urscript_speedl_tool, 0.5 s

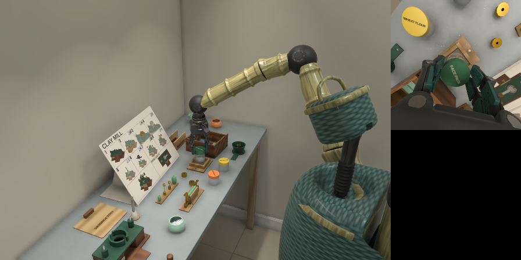R 1 861 1458, 0 100 0, -98 0 -18, 57. Camera 956, -1 46 89, 100 2 0

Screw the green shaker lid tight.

speedl(in_tool([0.000, 0.000, 0.000, -0.01, 0.00, 0.01]), a=5)
rq_move(100)
